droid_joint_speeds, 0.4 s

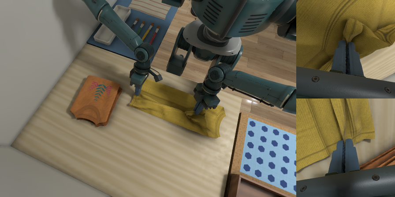R joints 81 65 -117 134 -145 64 -4, 369 -242 34, 42 0 -91, 91 0 42, 2. L joints 89 16 -121 125 -133 78 65, 351 44 39, 43 1 -91, 75 56 36, 3. Torso joints 399. Base. Camera 628 -90 684, -35 -13 -93, -39 92 1

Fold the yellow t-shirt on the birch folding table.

[0.02, 0.00, 0.01, 0.00, 0.04, 0.00, -0.03, 0.98, 0.03, -0.01, 0.01, -0.01, 0.06, 0.00, -0.05, 1.00, 0.000, 0.000, 0.000, 0.000]
